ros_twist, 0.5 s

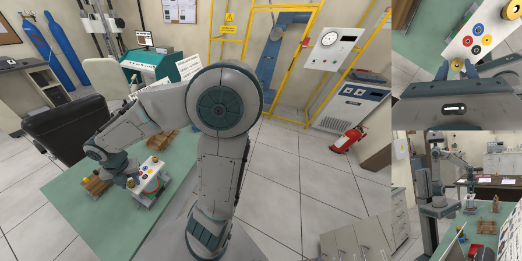R 339 164 1036, 0 0 -100, -31 -95 0, 40. Base. Camera -8 101 1529, 61 -44 -66, -59 -81 0

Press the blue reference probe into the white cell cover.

twist: {linear: {x: 0.017, y: 0.003, z: 0.061}, angular: {x: 0.00, y: 0.00, z: -0.03}}
gripper: {position: 0.040}
cmd_vel: {linear: {x: 0.000, y: 0.000}, angular: {z: 0.000}}
